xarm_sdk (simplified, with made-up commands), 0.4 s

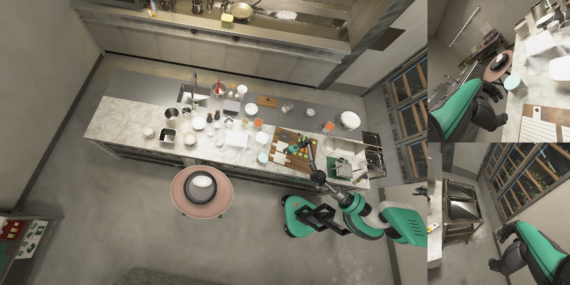R 461 -363 354, -1 0 -100, 92 -39 -1, 43, tips 15 18 124, 24 76 125, 6 76 125, -10 41 66, -21 39 60. L 249 782 251, -15 13 -98, 75 -63 -20, 31, tips 15 -24 124, 24 -70 125, 6 -70 125, -10 -40 66, -21 -39 59. Base. Camera -681 1179 1925, 34 15 -93, 52 -85 5
right.set_servo_cartesian([461.0, -363.3, 354.1, -179.6, 0.1, 67.1])
right.set_gripper_position(379)
right.move_thumb(15.2, 17.9, 124.4)
right.move_index(24.0, 75.5, 124.9)
right.move_middle(6.2, 75.7, 125.2)
right.move_ring(-10.1, 40.6, 65.7)
right.move_little(-21.1, 38.8, 59.5)
left.set_servo_cartesian([249.2, 782.1, 250.7, -168.5, 0.2, 49.9])
left.set_gripper_position(276)
left.move_thumb(15.2, -23.8, 124.2)
left.move_index(23.6, -69.9, 125.2)
left.move_middle(6.1, -70.1, 125.3)
left.move_ring(-9.8, -40.5, 66.0)
left.move_little(-20.8, -39.5, 59.1)
base.move(0.0, 0.0, 0.0)

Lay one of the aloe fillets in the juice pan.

right.set_servo_cartesian([460.6, -361.1, 355.0, -179.7, 0.2, 67.1])
right.set_gripper_position(381)
right.move_thumb(15.3, 17.7, 124.9)
right.move_index(24.0, 75.4, 124.9)
right.move_middle(6.2, 75.9, 125.2)
right.move_ring(-10.2, 40.3, 65.2)
right.move_little(-20.8, 38.7, 59.6)
left.set_servo_cartesian([248.9, 784.2, 249.2, -168.5, 0.3, 49.9])
left.set_gripper_position(279)
left.move_thumb(15.3, -23.7, 123.8)
left.move_index(23.6, -70.1, 125.3)
left.move_middle(6.1, -70.0, 125.0)
left.move_ring(-9.8, -40.5, 66.6)
left.move_little(-20.5, -39.5, 59.1)
base.move(-8.9, 28.1, -11.2)
